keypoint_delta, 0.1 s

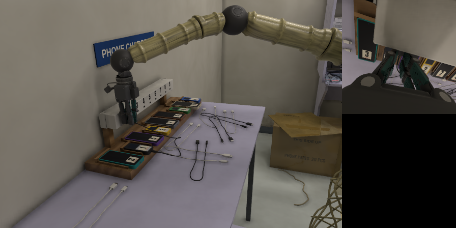R -187 401 1001, 1 100 0, 39 0 92, 15. Base. Camera 1356, -2 36 93, 100 5 0

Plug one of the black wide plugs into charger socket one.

R501499500492501490502501512 B500500500
